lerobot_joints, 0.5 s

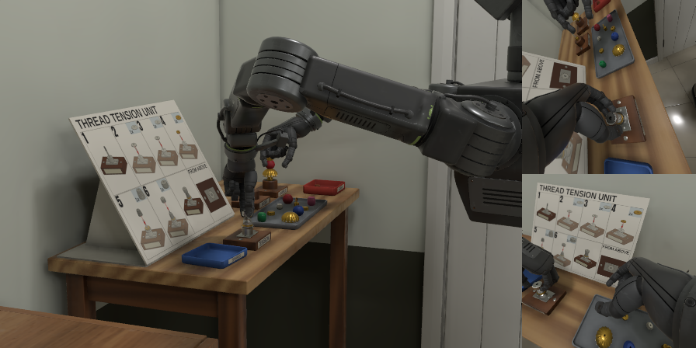R joints 89 40 -85 96 83 -47 57, 587 -39 138, -12 54 -84, 98 21 0, 20, tips 13 17 104, 12 62 105, 5 37 62, -8 34 56, -18 33 50. L joints 115 35 -125 93 113 -49 -6, 544 135 67, -17 22 -96, -58 76 28, 23, tips 14 -20 104, 20 -56 105, 5 -56 104, -8 -36 47, -18 -35 43. Torso joints 645. Base. Camera -281 1354 409, 54 -82 -18, -84 -54 0
{"right_j1.pos": 89.4, "right_j2.pos": 40.2, "right_j3.pos": -84.8, "right_j4.pos": 95.6, "right_j5.pos": 82.9, "right_j6.pos": -47.0, "right_j7.pos": 56.9, "right_grip.pos": 24, "right_thumb_x.pos": 12.9, "right_thumb_y.pos": 17.1, "right_thumb_z.pos": 104.3, "right_index_x.pos": 12.4, "right_index_y.pos": 62.1, "right_index_z.pos": 105.4, "right_middle_x.pos": 5.0, "right_middle_y.pos": 36.6, "right_middle_z.pos": 61.8, "right_ring_x.pos": -8.2, "right_ring_y.pos": 34.0, "right_ring_z.pos": 55.6, "right_little_x.pos": -17.9, "right_little_y.pos": 33.0, "right_little_z.pos": 49.8, "left_j1.pos": 115.2, "left_j2.pos": 35.0, "left_j3.pos": -124.9, "left_j4.pos": 92.9, "left_j5.pos": 112.7, "left_j6.pos": -49.4, "left_j7.pos": -5.7, "left_grip.pos": 29, "left_thumb_x.pos": 14.1, "left_thumb_y.pos": -20.1, "left_thumb_z.pos": 104.3, "left_index_x.pos": 20.1, "left_index_y.pos": -55.5, "left_index_z.pos": 104.6, "left_middle_x.pos": 5.2, "left_middle_y.pos": -56.2, "left_middle_z.pos": 104.0, "left_ring_x.pos": -8.4, "left_ring_y.pos": -35.8, "left_ring_z.pos": 47.3, "left_little_x.pos": -18.1, "left_little_y.pos": -34.8, "left_little_z.pos": 42.9, "t1.pos": 645.4, "forward.pos": 0.0, "left.pos": 0.0, "turn_left.pos": 0.0}

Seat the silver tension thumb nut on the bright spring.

{"right_j1.pos": 89.4, "right_j2.pos": 40.2, "right_j3.pos": -84.8, "right_j4.pos": 95.6, "right_j5.pos": 82.8, "right_j6.pos": -47.0, "right_j7.pos": 56.9, "right_grip.pos": 24, "right_thumb_x.pos": 12.7, "right_thumb_y.pos": 17.1, "right_thumb_z.pos": 104.3, "right_index_x.pos": 12.2, "right_index_y.pos": 61.9, "right_index_z.pos": 105.4, "right_middle_x.pos": 4.9, "right_middle_y.pos": 36.2, "right_middle_z.pos": 61.8, "right_ring_x.pos": -8.2, "right_ring_y.pos": 34.0, "right_ring_z.pos": 55.7, "right_little_x.pos": -17.9, "right_little_y.pos": 33.2, "right_little_z.pos": 50.1, "left_j1.pos": 118.1, "left_j2.pos": 29.6, "left_j3.pos": -126.2, "left_j4.pos": 99.5, "left_j5.pos": 88.3, "left_j6.pos": -65.3, "left_j7.pos": 91.9, "left_grip.pos": 27, "left_thumb_x.pos": 14.3, "left_thumb_y.pos": -20.5, "left_thumb_z.pos": 104.1, "left_index_x.pos": 19.5, "left_index_y.pos": -54.2, "left_index_z.pos": 104.0, "left_middle_x.pos": 5.2, "left_middle_y.pos": -55.0, "left_middle_z.pos": 103.7, "left_ring_x.pos": -8.6, "left_ring_y.pos": -35.2, "left_ring_z.pos": 46.9, "left_little_x.pos": -17.8, "left_little_y.pos": -34.8, "left_little_z.pos": 42.9, "t1.pos": 645.3, "forward.pos": 0.0, "left.pos": 0.0, "turn_left.pos": 0.0}
